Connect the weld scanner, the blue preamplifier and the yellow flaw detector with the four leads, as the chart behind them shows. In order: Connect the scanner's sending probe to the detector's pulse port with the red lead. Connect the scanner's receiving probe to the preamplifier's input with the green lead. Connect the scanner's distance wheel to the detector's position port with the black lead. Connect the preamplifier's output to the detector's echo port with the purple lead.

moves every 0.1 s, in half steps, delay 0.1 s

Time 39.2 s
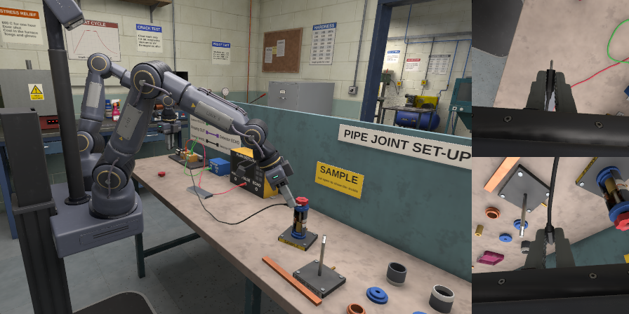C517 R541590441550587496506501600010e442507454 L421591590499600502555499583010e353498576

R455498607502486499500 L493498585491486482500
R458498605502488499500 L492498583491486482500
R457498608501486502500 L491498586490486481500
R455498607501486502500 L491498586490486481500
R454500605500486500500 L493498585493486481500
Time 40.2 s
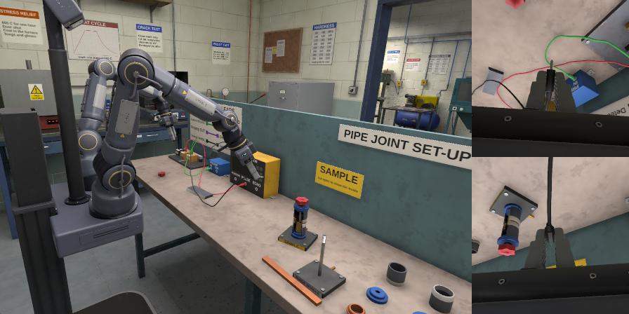C517 R519590496549587508482501598010e430500459 L418591635533594490533498594010e348502589

R455500605502486499500 L493498585496488479500
R456498606502486499500 L493496585496488479500
R457498604501486502500 L493494585496486479500
R455500605500486500500 L493496585496486479500
R456500602500486500500 L493496585496486479500
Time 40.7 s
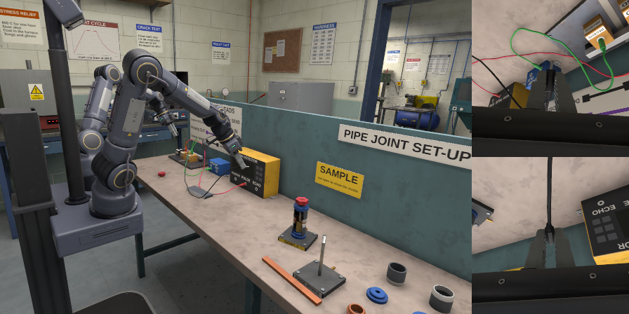C517 R508590524548587514471501596010e432500466 L416590657551586491521498598010e350508599

R455498605500486500500 L493496585498486479500
R457498604501486502500 L493494585498486479500
R456502606503486501500 L492496588498486479500
R456512602502486499500 L491500586496486479500
R459524598502486499500 L493504585497486477500
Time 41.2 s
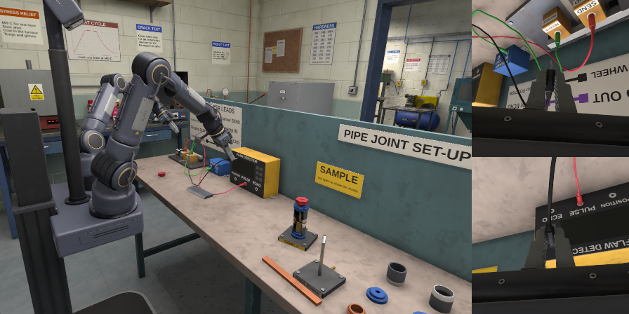C517 R497591551546587520459500591010e434501479 L415590680566575496509498600010e350518612

R462546592500484500500 L492512583497484477500
R467564578500484500500 L493522578498484479500
R473582564500484500500 L495534573500486478500
R479592551503486501500 L496546565502486478500
R491600548503488501500 L495558555501486481500
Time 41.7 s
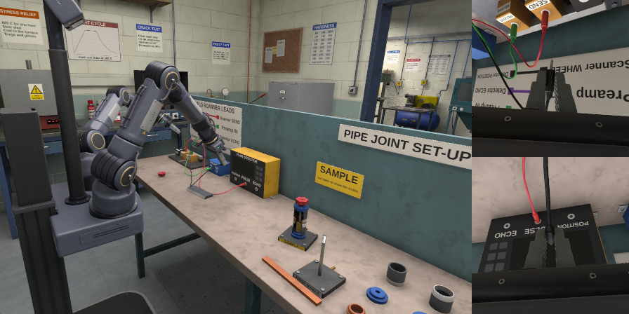C517 R488607573543587525447501585010e437506499 L413596701580560503496500600010e349534625

R503594548502488499500 L496562540501488484500
R519580544500490500500 L498560526502492487500
R528564540500492500500 L500554513503494492500
R532542531 L501542502502496495500
R530528523 L498532496
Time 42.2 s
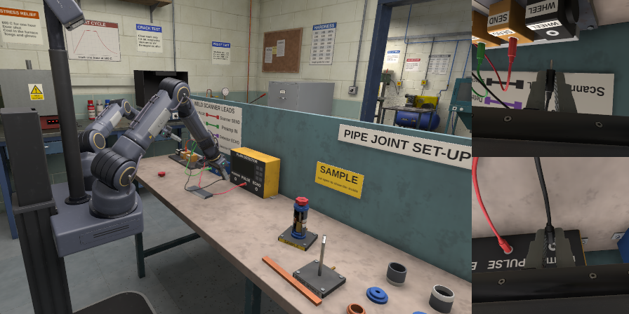C517 R491628585540587529440501580010e443519517 L413611710585551511488500599010e347550633

R520514512 L498518496
R508504503
R501498497
hold
hold
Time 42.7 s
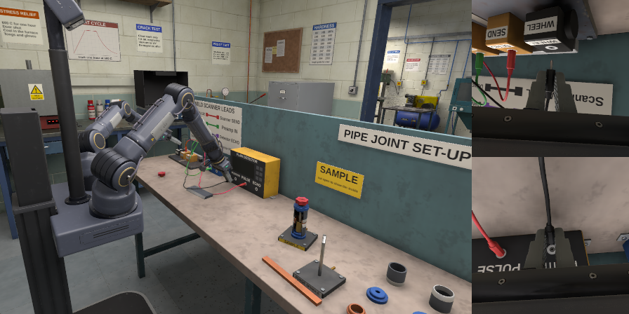C517 R495631588540587530440500580010e447524520 L412615710586550511487500599010e346552634

hold
L500496496
R502500495 L502496495
L502496495
hold
hold
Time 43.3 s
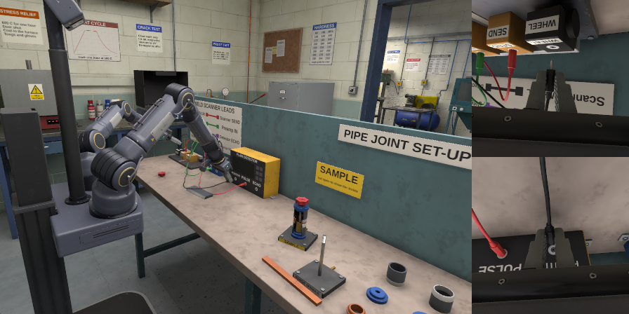C517 R495631587540587530440500580010e447524520 L413615710586550511487500599010e347552634

R504494503500498500500 L498506496499500498500
R508492507500496500500 L498516496498500496500
R512494510 L498520496
R511498508 L499516498
R514500509 L499518498
R516498510 L498520496
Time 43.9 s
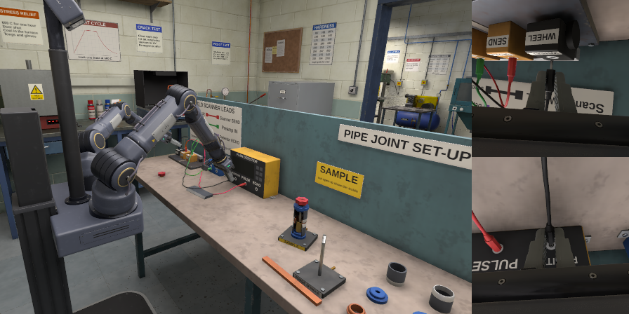C517 R497631589540587530439501579010e449526519 L413619710587549511487501599010e346555634

R520498512 L498526496
R521498514 L500530496498500501500
R524498517 L500534496
R528498519 L500538496
R529498521e518520500 L500542496
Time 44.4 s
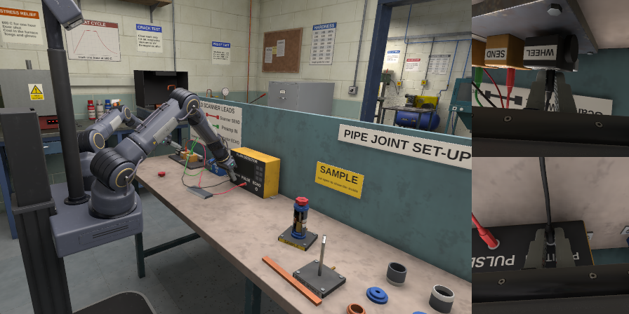C517 R500630591538588529439501579010e452529520 L413622710587547511487500599010e346559636

Re512514498
hold
R528498519 L500540496
R521498514 L500530496
R513498507 L500518496
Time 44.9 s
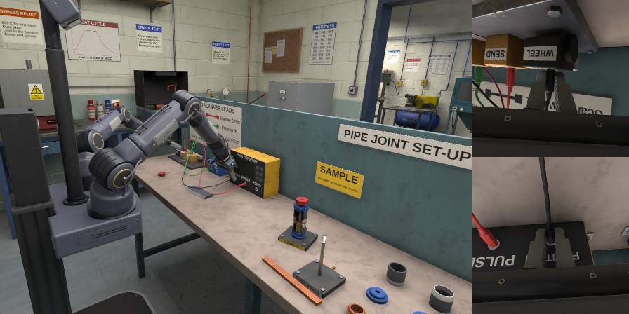C517 R500631591537588528439501579010e455531519 L412622710588546512487500599010e346560636

R505498502 L500506496
R499498498 L500496496
R498498496 L500494496
hold
hold
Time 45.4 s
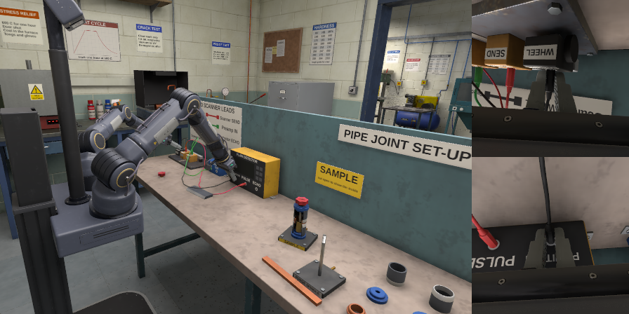C517 R500631591539587530439501579010e452528519 L413622710586549510487502599010e346558635

hold
hold
R496496497 L498492496
hold
R495496496
hold
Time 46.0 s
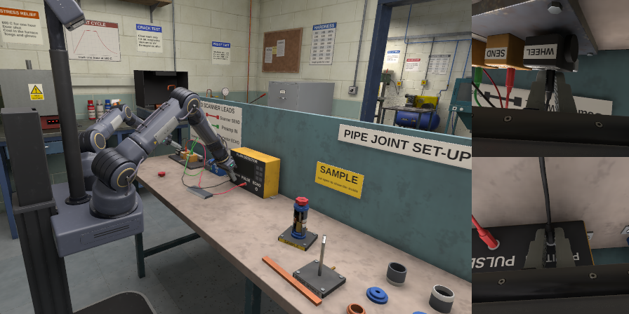C517 R500631591540587530439501579010e452528519 L413622710586550510487501599010e346557635

hold
R495496494 L498492496
hold
R495496494 L498492496
hold
hold
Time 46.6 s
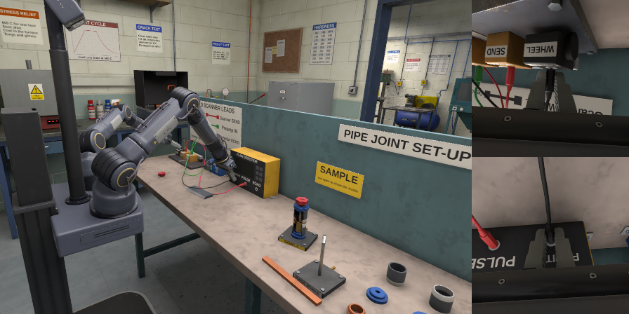C517 R500631591540587530439501579010e452528519 L413622710586550510487501599010e346557635

R495496496
R493496495 L498492496
R485496488 L498482496
R479496482 L497474495502500499500
R487496489 L497486495
R502498499 L500506496
R514500509 L501524497
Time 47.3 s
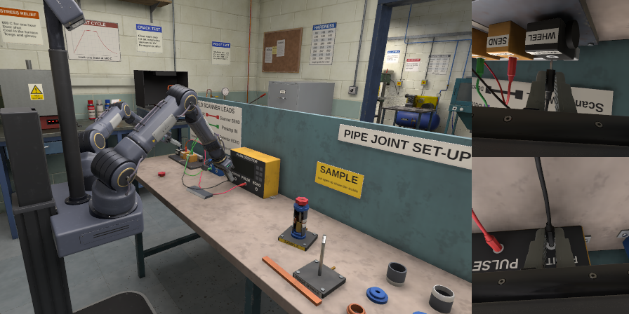C517 R497630589540587530439500579010e450525519 L412618710586549511487501599010e346554634

R520500512 L501526497
R522496516 L498532496500500500500
R521496514 L498532496
R524496517502500499500 L498536496
R529496521 L498546496
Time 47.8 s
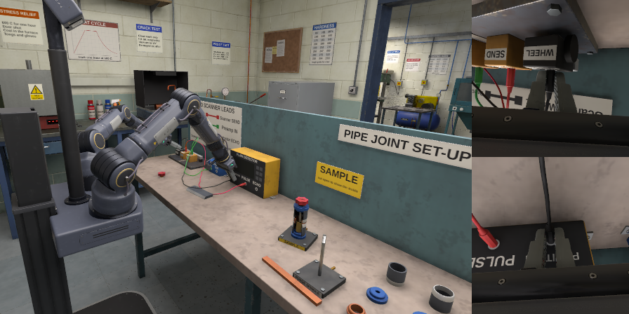C517 R500631591539588529439501579010e453529519 L413622710587547511487500599010e346559635

R531496520 L500550496
hold
R531496520
R528496519 L498548496
R522496516 L498536496
R514496509 L498522496
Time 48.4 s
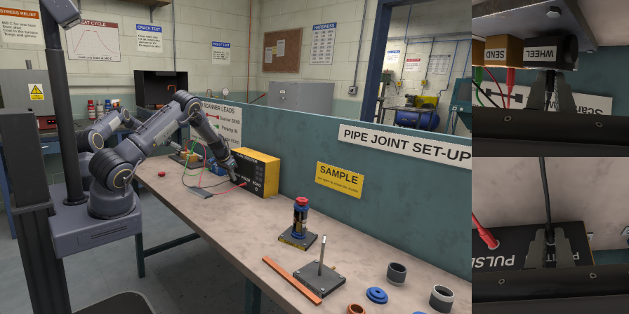C517 R500631591537589528439500579010e455531519 L412622710589545512487499599010e346561636

R505496502 L498508496
R498496496 L498498496
R498496496 L498494496
hold
hold
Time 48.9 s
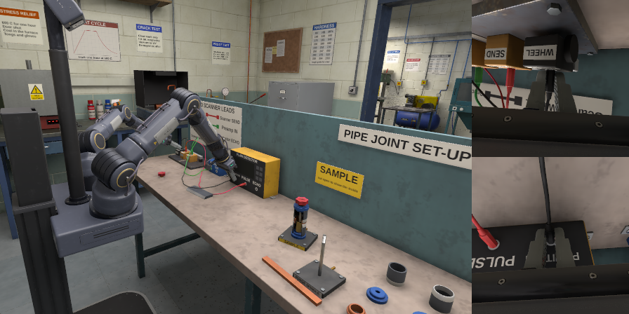C517 R500631591539587530439500579010e452528519 L413622710587549511487501599010e346558635

hold
R496496497
R495496496 L498492496
hold
hold
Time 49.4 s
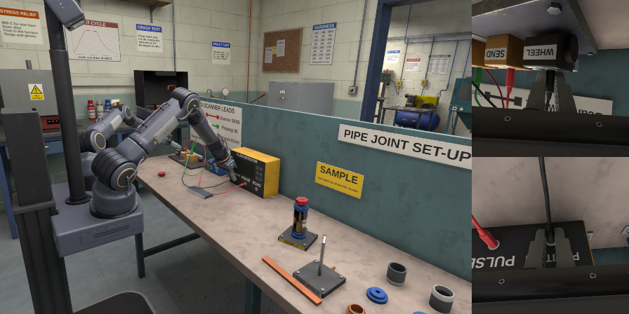C517 R500631591539587530439500579010e452528519 L413622710586549511487501599010e346557635

L498492496
R493496495 L498492496
L498492496
hold
R495496496
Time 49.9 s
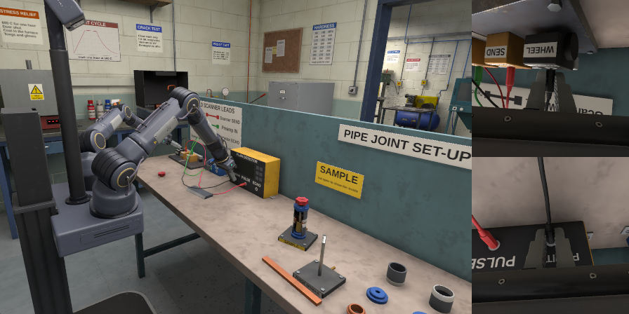C517 R500631591540587530439500579010e451528519 L413622710586549511487501599010e346557635

hold
R493496495 L497492495
R485494488 L497482495
R477494483 L497474495
R485494488 L497484495
R499496498 L498506496
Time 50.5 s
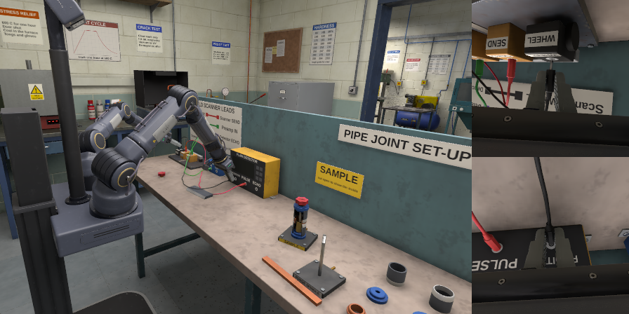C517 R497630589539587530439500579010e450526519 L412618710587549511487500599010e345555634

R514502506 L501524497
R519502510 L501528497
R526500516 L500538496
R536500522 L498548496
R544500529 L500542496
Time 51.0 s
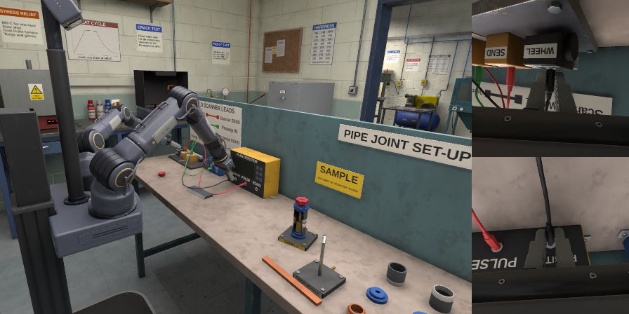C517 R497630590537588528439501579010e452527518 L412622710588547512487500599010e346558635

R551500532 L499546494
R552498534 L499548494
hold
L497550495
R542490528 L497548495
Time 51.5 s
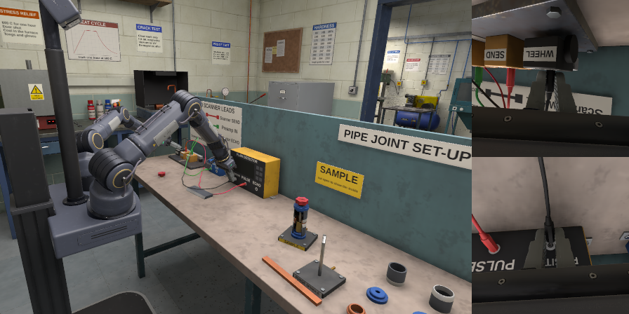C517 R498631591535590526439501579011e455531519 L412622710589545512487499599010e345561636

R534488523 L498538496
R527488517 L498528496
R522488511 L498518496
R515488508 L498508496
R512488505 L498502496497500506500
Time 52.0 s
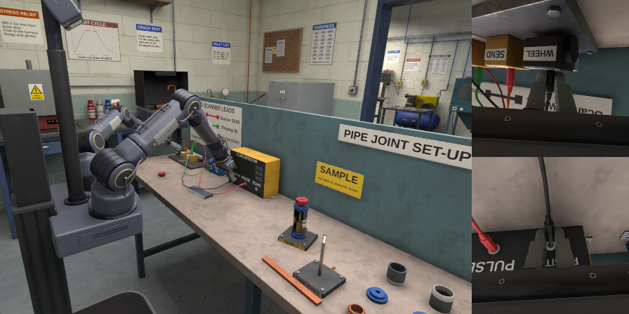C517 R499632591537589528439501579010e454530519 L413622710588547511487500599010e346559636

L498500496
R511486503
hold
hold
hold
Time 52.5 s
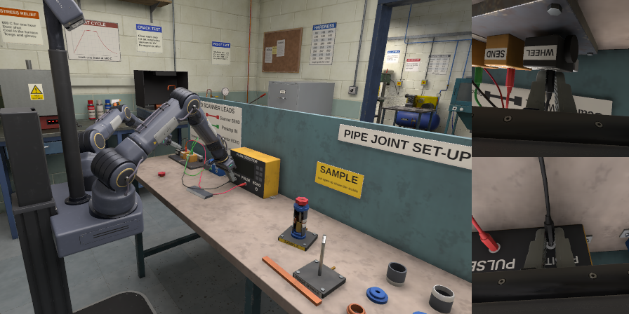C517 R499631591538588529439500579010e452528519 L413622710587549511487501599010e346558635

R501492497
R493494490
R483498484502500499500
R479500482
R486498487
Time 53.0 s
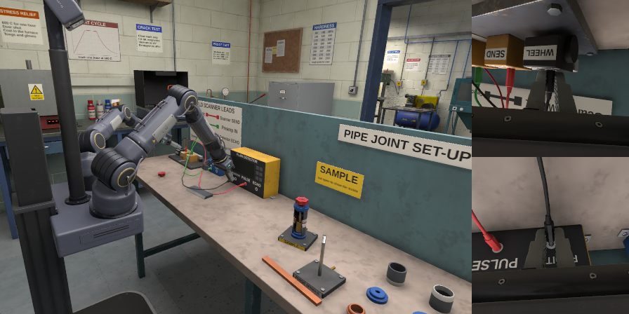C517 R497630589539587530439500579010e450526519 L413622710587549511487501599010e346558635

R494498492
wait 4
R499500498
R500500500
hold
hold
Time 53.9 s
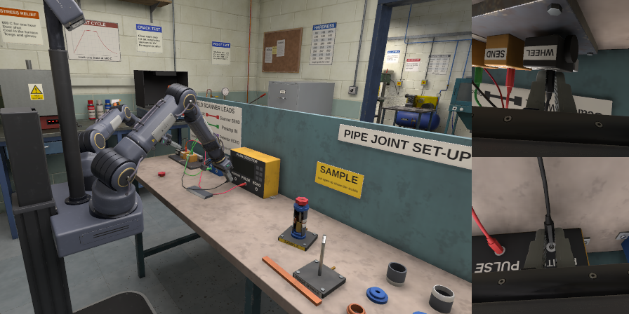C517 R496630588539587530439500579010e449525519 L413622710587549511487501599010e346558635

hold
R495504496496500505500
R487510493490500512500
R479514491485502519500
R477516490483502524500
R474518489482500525500
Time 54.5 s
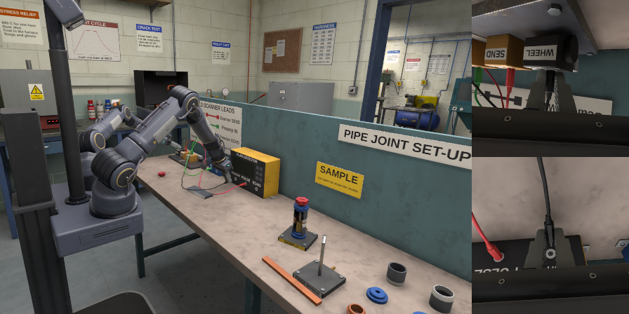C517 R493632588533591524439501580010e452527517 L413622710587549511487501599010e346558635

R474518489484500522500
R483516493490500515500
R491518496495500507523
R498512496
hold
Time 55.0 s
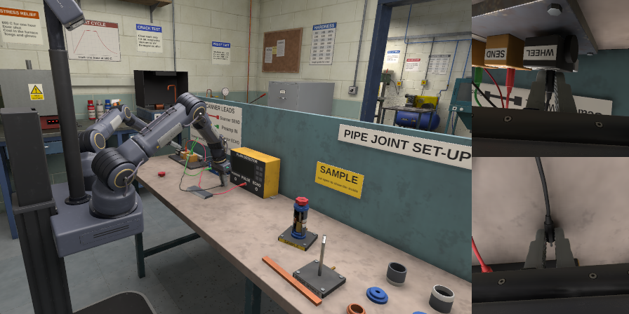C517 R489637586518598513440500580010e458533518 L413622710587548511487501599010e346558635

hold
hold
hold
R498496496
R498484496
R498470496503500496500
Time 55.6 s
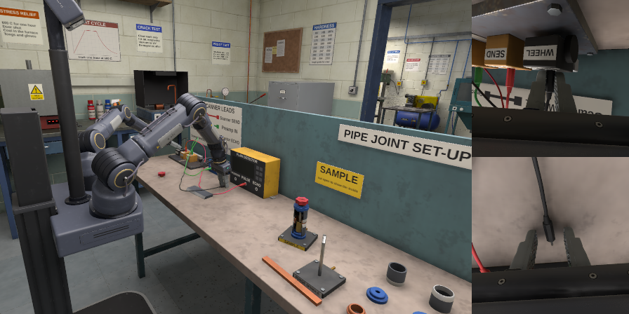C517 R488637586518598513440500580033e458534518 L413622710587548511487501599010e346558635

R495468494508500489500
R487472489515500481500e471458488
R484478486519500476500
R483480484520500474500
R485484488517500477500
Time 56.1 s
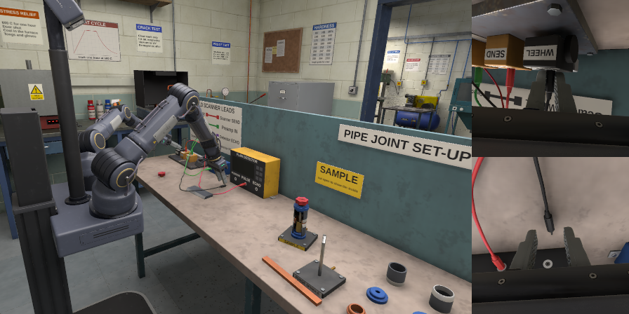C517 R486631584531592523440500580033e452524515 L413622710587548511487501599010e346558635

R486488491512500485500
R494492492507500492500
hold
hold
hold
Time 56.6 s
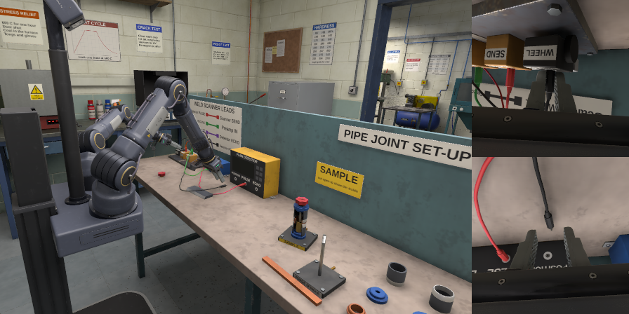C517 R484629583540587530439500580033e440518518 L413622710587548511487501599010e346558635

R506510503500494500500
R515522508500488500500
R517530507500488500500
R514532506500492500500
R507530505
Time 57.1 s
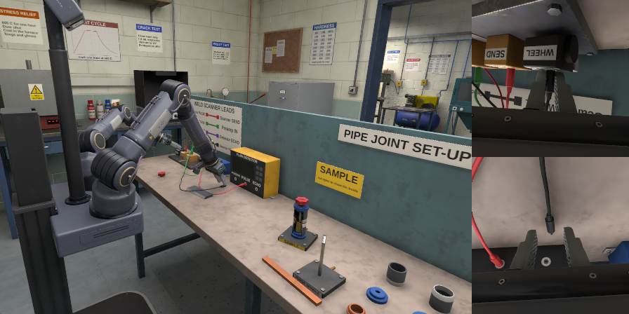C517 R487633584537587533434500575033e443521519 L413622710587549511487501599010e346558635

R504522500
R499510498
R501502497
hold
R501500497500500500467
hold
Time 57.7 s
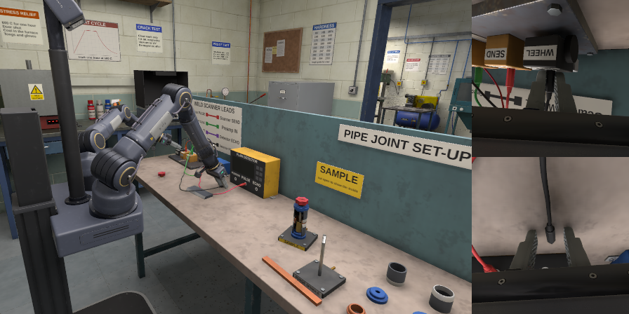C517 R488637585537587533434500575033e444524522 L413622710587548511487501599010e346558635

hold
hold
hold
hold
hold
hold
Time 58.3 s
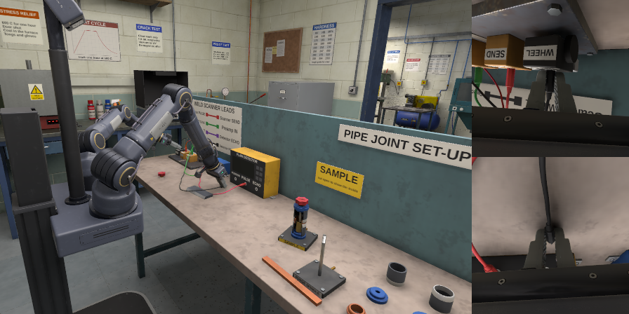C517 R488637585537587533434500575010e444524522 L413622710587548511487501599010e346558635

R499498498
R499484498502506499500
R501470497502510499500
R512466501500510500500
R524470503500508500500
R532480506
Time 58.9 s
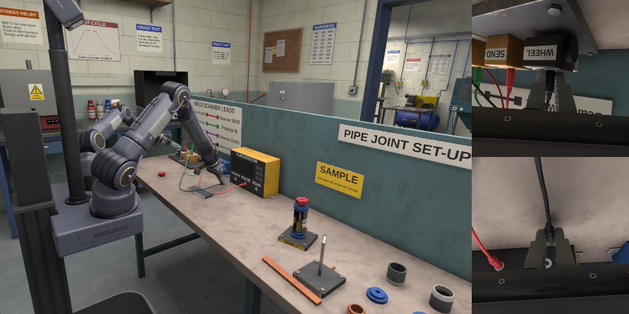C517 R489633585539587531438500578010e443522521 L413622710587548511487501599010e346558635

R529488508
R515496503
R506498499
hold
hold
R507500505502502499500
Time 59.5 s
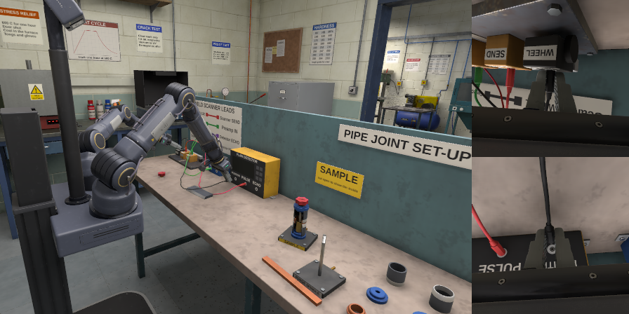C517 R494631587540587530439500579010e448524518 L413622710587548511487501599010e346558635

R515500510504504495500
R517500511
R514498509
R515498508
R516498510
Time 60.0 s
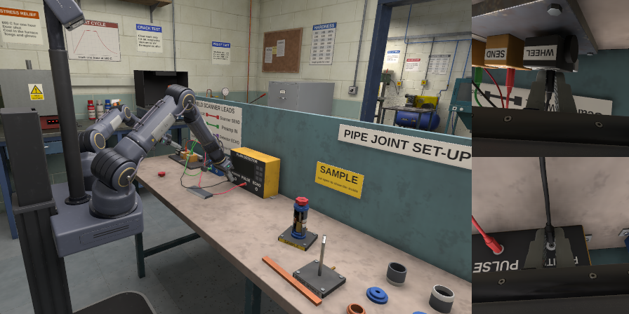C517 R497631590542585531440500580010e448526520 L413622710587548511487501599010e346558635

R523498513
R524498517
R527498517
R531498520
R533498521
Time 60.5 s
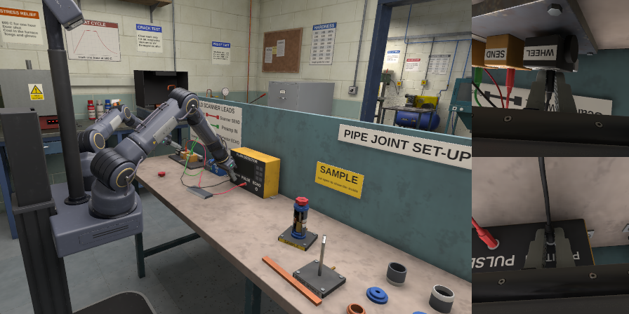C517 R500631592541586530440501580010e452529520 L413622710587548511487500599010e346558635

hold
L497498495
R531498520
R523498513
R513498507
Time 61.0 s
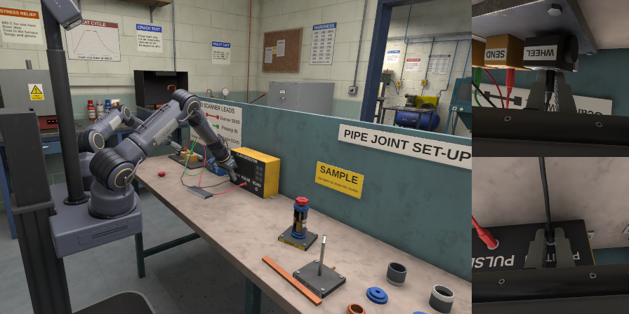C517 R500631592539587528440501580010e453530519 L413622710587548512487500599010e346558635

R506498503
R503498501
hold
R503496501
hold
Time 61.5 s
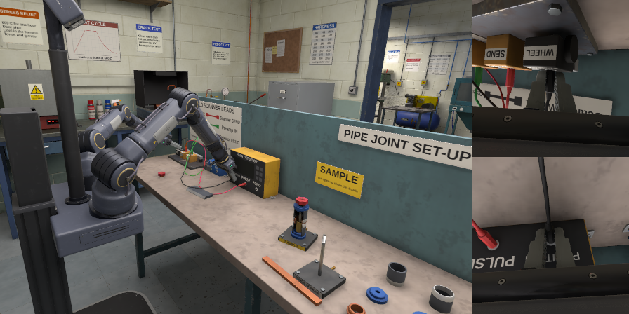C517 R500631592541586530440500580010e451528520 L413622710587549511487501599010e346558635

hold
R503496501502500499524 L498498496501500502524
hold
hold
hold
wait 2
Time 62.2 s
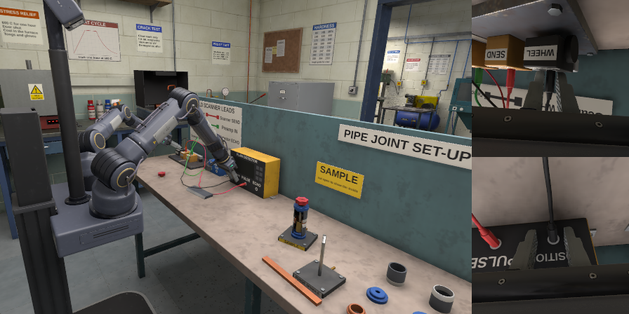C517 R501631591541586530441500580034e451528520 L412623710586549511487501599022e346557635

hold
L501498497
R494488497502502499500 L491494496
R483468489502506499500e487476489 L474484493499502503500
R474446471500516500500 L453470484499506507500
R467432454500528500500 L439460469498510514500
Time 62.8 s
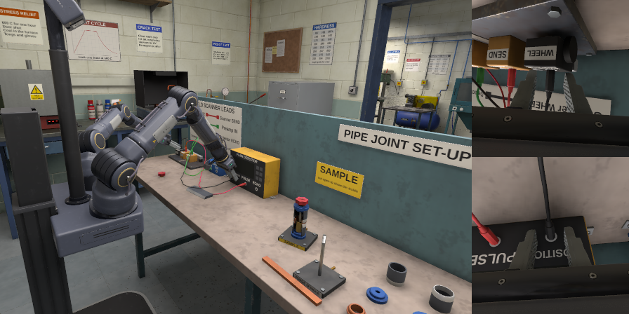C517 R500628591542585530442500581034e449526519 L410622709586550510487501599034e345556635

R467438445500536500500 L443458455499514521500
R476456445500538500500 L462466445500518525500
R487474446499540503500 L483476437500520527500
R490482447499542503500 L494482433501522529500
R489482445500542500500 L496484432502522530500
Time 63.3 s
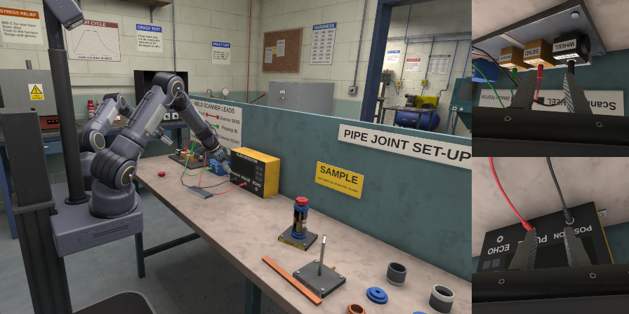C517 R493615579549586516469500595034e438514515 L399613699576564500500500600034e343540629

R487484446500540500500 L497486434504520529500
R488484447500540500500 L495488435505520527500
R488484447500542500500 L497488434506520529500
R487486448498540501500 L496488437506520529500
R486488447499540503500 L496488437508520528500
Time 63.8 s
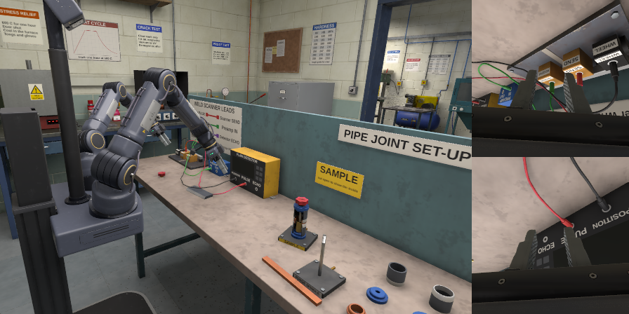C517 R490611565552586498505499600034e431510514 L398611682557582490518499598034e348526620

R487486446501540502500 L495488435508520528500
R487484446500540500500 L493486436508520528500
R486486447500540500500 L493486436508520528500
R486486447500540500500 L496488437509520527500
R487486448500540500500 L496488437513520525500
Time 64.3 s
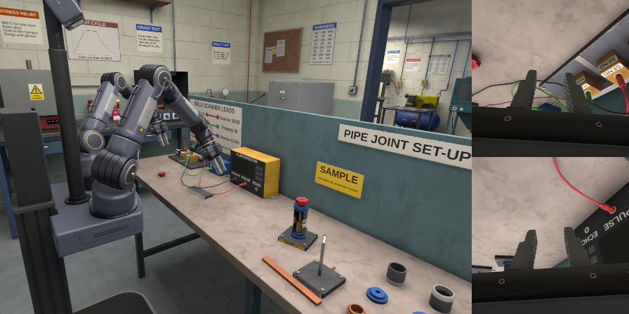C517 R487608552547586480541499591034e428507512 L397608666533594489536499593034e352515608

R485486449500540500500 L495486439515520524500
R484486448501542502500 L495484439516520526500
R485486449501540502500e503496485 L496486441517518525500
R484486448498540501500e505496484 L497486438518518522500
R484486448498540501500e503494485 L495484439518520522500
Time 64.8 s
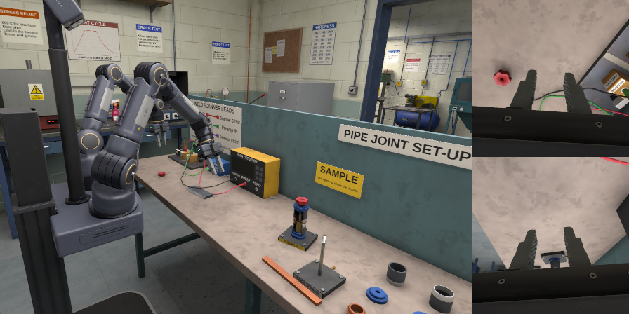C517 R483604540536587465570499571034e426505509 L396605651510599498552497585034e353506596

R485486449500540500500 L494484442518520522500
R483486450500542500500 L497484443518520522500
R483486450500540500500 L497484443518518522500
R483486450501540502500 L497484443518518522500
R483486450501540502500 L496484441518518522500
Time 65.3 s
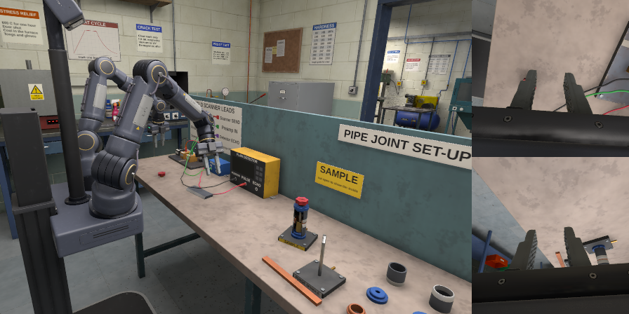C517 R479601527521586454591500541034e426504504 L395601636492599515567495574034e350500584

R483486450500540500500 L496484441518520522500
R482484453500540500500 L497484443518520522500
R482484453500540500500 L498484445518518522500
R483486455500538500500 L498484449516516518500
R483488459500534500500 L499486455513514516500
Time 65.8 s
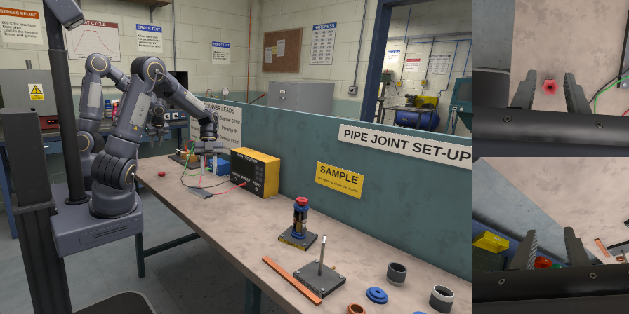C517 R474597515503587451600500506034e427501498 L395597622477591534579498561034e349498577

R487492471501526502500 L498490470508510511500
L499494485505506506500
R498498496
L497500499
hold
